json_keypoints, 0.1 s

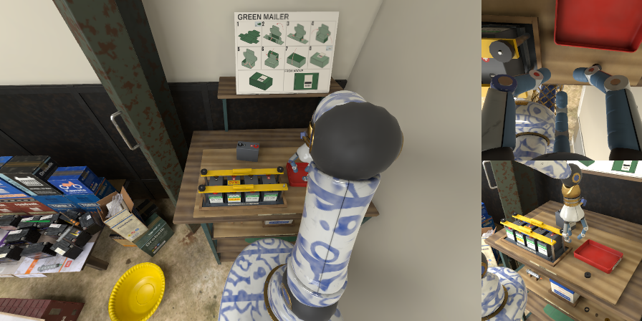R 440 -115 1005, 0 -1 -100, -46 -89 1, 36, tips 0 -26 146, 22 13 146, -22 13 146. Base. Camera 19 148 1549, 67 -2 -74, -4 -100 0
{"arm": {"points": [440.7, -114.8, 1124.9, 453.1, -90.9, 1004.8, 427.3, -140.1, 1005.1], "thumb": [0.0, -25.5, 145.9], "index": [22.3, 13.4, 146.2], "middle": [-22.4, 13.0, 146.5]}, "base": [0.0, 0.0, 0.000]}

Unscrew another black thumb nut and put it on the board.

{"arm": {"points": [455.8, -82.7, 1141.8, 478.3, -67.6, 1021.6, 431.9, -98.4, 1021.9], "thumb": [0.0, -25.2, 145.9], "index": [21.6, 13.4, 146.1], "middle": [-22.5, 13.0, 146.4]}, "base": [-0.1, 0.1, 0.000]}
